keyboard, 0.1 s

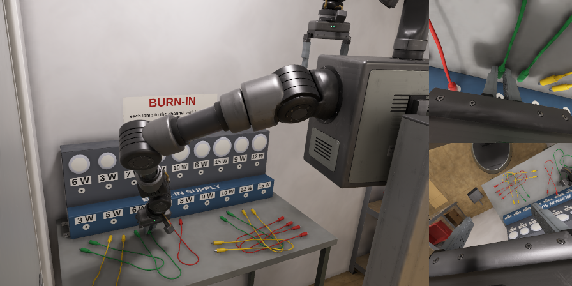R 330 78 1016, 0 100 0, -97 0 -23, 110. L -205 696 1049, -27 87 42, -85 0 -53, 11. Base. Camera 712, 2 32 95, 100 -5 0

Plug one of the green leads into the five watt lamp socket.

L> d1 r8 s1 x11
